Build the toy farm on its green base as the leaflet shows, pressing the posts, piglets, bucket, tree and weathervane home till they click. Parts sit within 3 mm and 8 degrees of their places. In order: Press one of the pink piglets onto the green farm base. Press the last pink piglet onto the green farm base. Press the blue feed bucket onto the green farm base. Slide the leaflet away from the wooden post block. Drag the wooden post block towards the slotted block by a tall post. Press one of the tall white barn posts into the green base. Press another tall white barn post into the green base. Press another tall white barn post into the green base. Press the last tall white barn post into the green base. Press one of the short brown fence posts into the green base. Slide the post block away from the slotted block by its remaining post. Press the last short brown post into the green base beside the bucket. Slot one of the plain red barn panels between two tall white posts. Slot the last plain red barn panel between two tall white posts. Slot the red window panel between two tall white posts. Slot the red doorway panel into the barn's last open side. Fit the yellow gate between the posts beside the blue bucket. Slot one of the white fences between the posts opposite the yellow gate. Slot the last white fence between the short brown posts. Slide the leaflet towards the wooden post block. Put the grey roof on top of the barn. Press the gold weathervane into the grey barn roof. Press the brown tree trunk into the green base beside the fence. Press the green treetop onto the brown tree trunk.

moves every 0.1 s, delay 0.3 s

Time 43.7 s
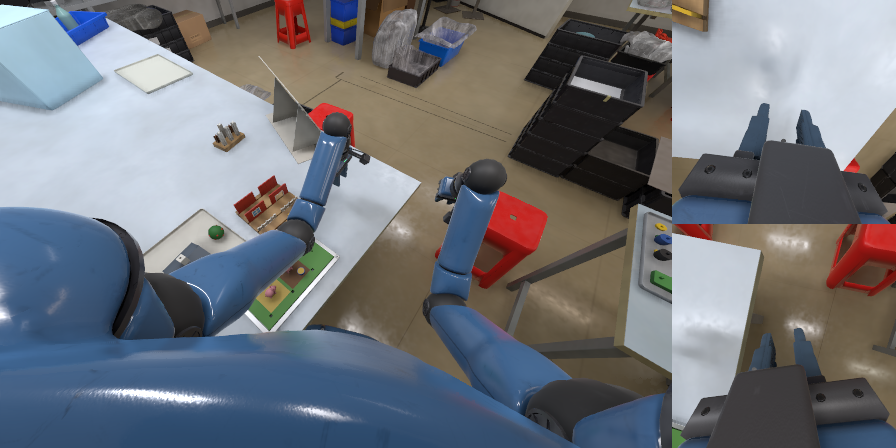C558 R588641360510589545596503472026e568642276 L507653393505599511554488583037e477627318

B500492522
B500490527
B501488531
B501487535
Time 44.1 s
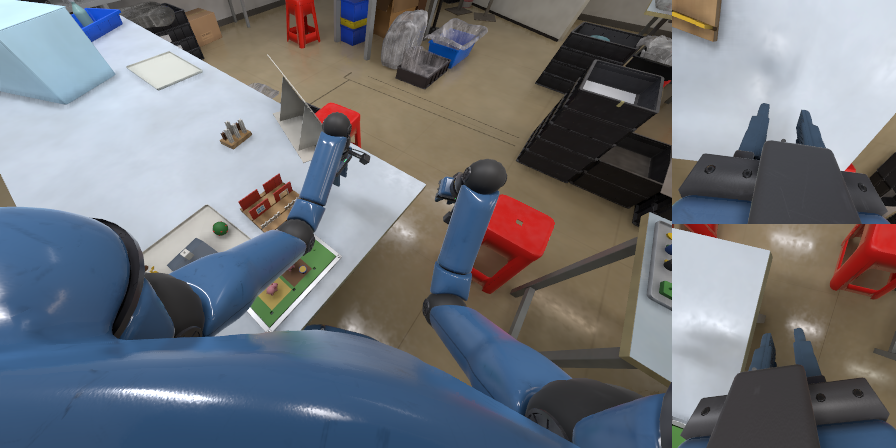C558 R588641360510589545596503472026e568642276 L508653393505599511554488584037e478627319

B500485540
L500500499 B500483545
B501482549
B501481552
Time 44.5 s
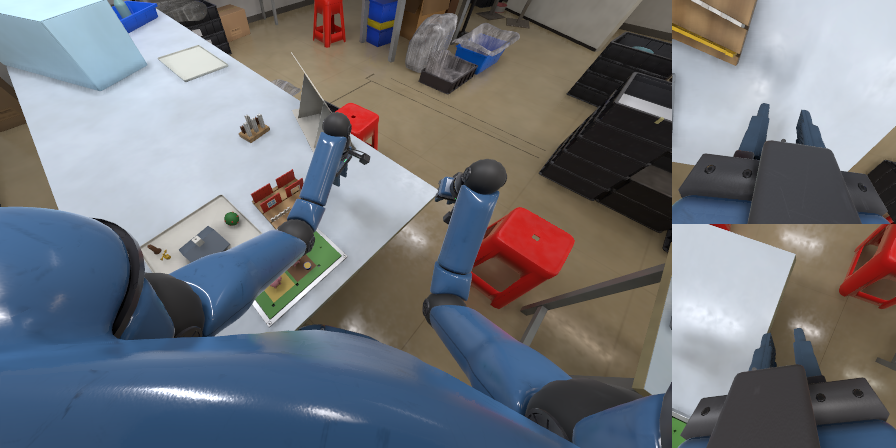C558 R588641360510589545596503472026e568642275 L507653393505599511554488583037e478627319

B501479556
B502478561
B502477564
B501475566
